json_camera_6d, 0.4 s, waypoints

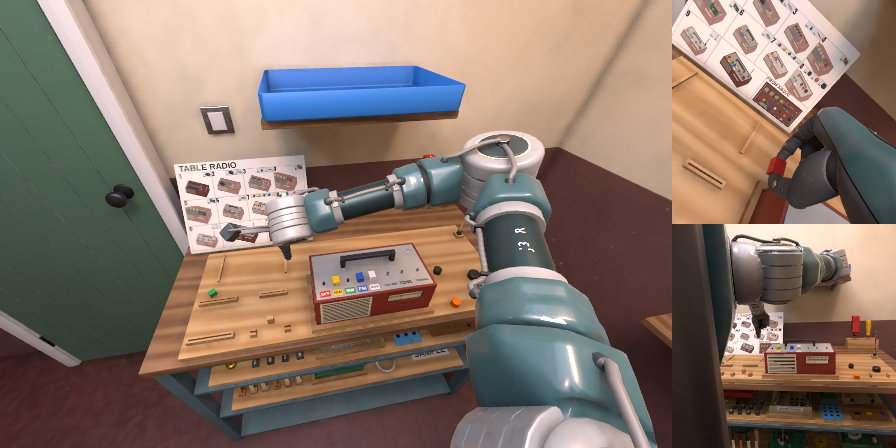R -121 65 615, -3 72 70, -23 -68 69, 7, tips 15 31 124, 16 61 125, 7 45 63, -10 43 56, -22 42 51. Base. Head -31 40. Camera 635, 0 -77 -64
{"arm": {"position": [-0.121, 0.065, 0.615], "rotation": [-0.973, 0.137, -0.186, -0.228, -0.683, 0.694], "gripper": 0.007, "thumb": [0.015, 0.031, 0.124], "index": [0.016, 0.061, 0.125], "middle": [0.007, 0.045, 0.063], "ring": [-0.010, 0.043, 0.056], "little": [-0.022, 0.042, 0.051]}, "base": [0.000, 0.000, 0.000], "head": [-0.532, 0.694]}

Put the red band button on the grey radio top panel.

{"arm": {"position": [-0.044, 0.085, 0.567], "rotation": [-0.986, 0.102, -0.130, -0.164, -0.687, 0.708], "gripper": 0.000, "thumb": [0.016, 0.043, 0.121], "index": [0.017, 0.050, 0.122], "middle": [0.007, 0.045, 0.062], "ring": [-0.010, 0.043, 0.056], "little": [-0.021, 0.041, 0.051]}, "base": [0.000, 0.000, 0.000], "head": [-0.532, 0.694]}
